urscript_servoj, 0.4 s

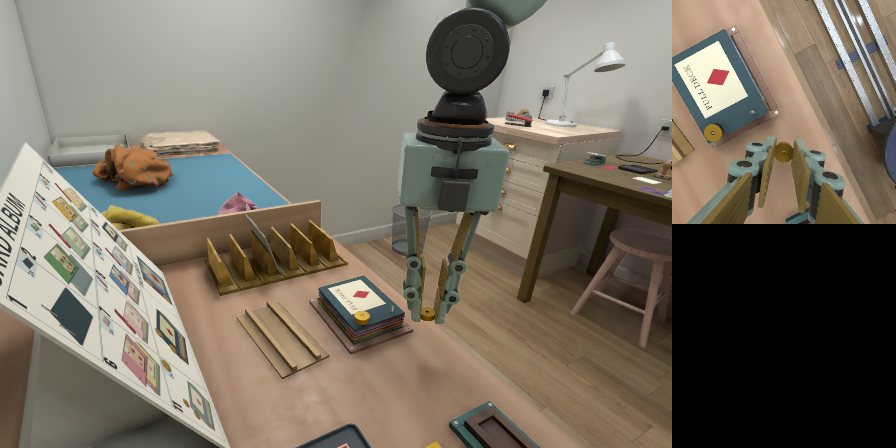R joints 44 45 107 0 29 -99, 569 -518 886, 0 0 -100, -82 58 0, 21. Torso joints 158. Base. Camera 927 -168 1218, -45 -80 -40, -88 48 3
servoj([0.7664, 0.7767, 1.8727, 0.0017, 0.4974, -1.7237])
rq_move(224)
set_torso([0.158])
set_base([0.000, 0.000, 0.0000])

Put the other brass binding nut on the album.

servoj([0.7826, 0.7815, 1.8241, -0.0153, 0.5302, -2.3444])
rq_move(229)
